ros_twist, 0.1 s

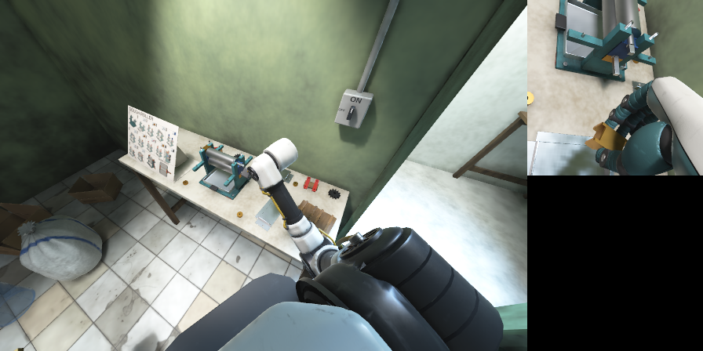R 413 -293 203, -12 -5 -99, 99 -6 -12, 18, tips 16 29 126, 21 63 127, 4 61 126, -12 73 122, -27 75 109. Base. Head -34 47. Camera 56 -49 720, 56 -38 -73, -56 -83 0

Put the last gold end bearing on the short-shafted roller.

twist: {linear: {x: 0.230, y: -0.005, z: 0.049}, angular: {x: -0.05, y: -0.14, z: 0.66}}
gripper: {position: 0.003}
thumb: {thumb_x: 0.000, thumb_y: 0.000, thumb_z: 0.000}
index: {index_x: 0.000, index_y: 0.000, index_z: 0.000}
middle: {middle_x: 0.000, middle_y: 0.000, middle_z: 0.000}
ring: {ring_x: 0.000, ring_y: 0.000, ring_z: 0.000}
little: {little_x: 0.000, little_y: 0.000, little_z: 0.000}
cmd_vel: {linear: {x: 0.002, y: 0.003}, angular: {z: 0.00}}
head: {pan: 0.00, tilt: 0.00}
